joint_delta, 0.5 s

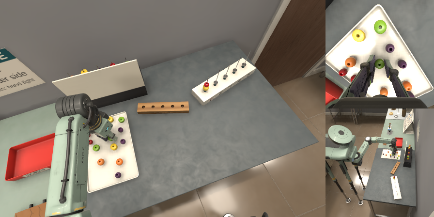R joints -82 99 85 92 -99 -95 30, 671 308 884, 0 0 -100, -66 -75 0, 24. Torso joints 617. Base. Camera 382 125 1486, 48 -8 -88, -34 -94 -10

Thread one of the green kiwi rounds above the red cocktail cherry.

R505522488499477489496496 B500500500
